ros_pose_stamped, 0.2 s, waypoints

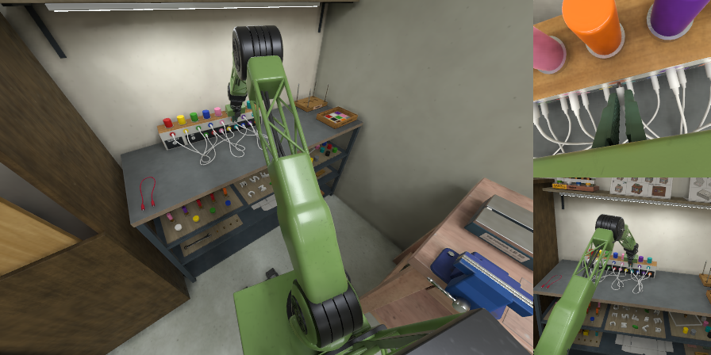R 1103 21 90, 45 8 -89, 18 -98 0, 10. Base. Camera 17 168 648, 67 -23 -71, -32 -95 0
pose: {position: {x: 1.1032, y: 0.0215, z: 0.0901}, orientation: {x: -0.969, y: -0.088, z: -0.232, w: 0.022}}
gripper: {position: 0.0102}
base: {forward: 0.0000, left: 0.0000, turn_left: 0.000}

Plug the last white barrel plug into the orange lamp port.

pose: {position: {x: 1.1124, y: 0.0237, z: 0.0901}, orientation: {x: -0.968, y: -0.088, z: -0.232, w: 0.021}}
gripper: {position: 0.0000}
base: {forward: 0.0001, left: 0.0000, turn_left: 0.000}
